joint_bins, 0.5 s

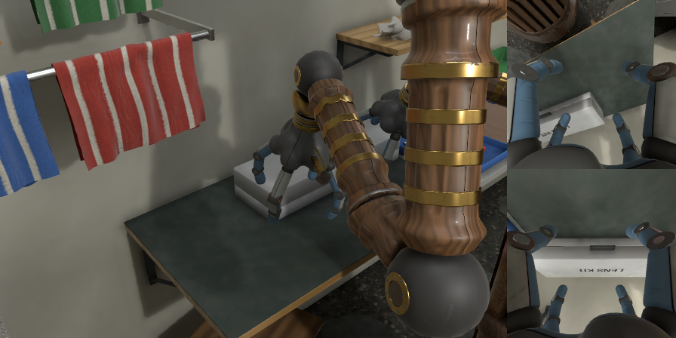R joints -26 -27 1 130 -13 -77 -19, 438 -138 934, 49 0 -87, 62 70 34, 168, tips 0 -94 179, 94 0 179, 0 94 179, -94 0 179. L joints -37 -29 17 140 4 -100 -46, 366 198 972, 21 0 -98, -34 94 -7, 146, tips 0 83 179, 82 0 179, 0 -82 179, -82 0 179. Torso joints 567. Base. Camera -262 750 1541, 70 -50 -52, -60 -80 -5

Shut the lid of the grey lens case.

135 123 142 161 155 72 107 255 128 119 127 135 128 128 128 136 128 120 128 128 130 123 129 140 131 121 127 255 128 144 128 144 128 128 128 112 129 112 128 128 128 128 128 128
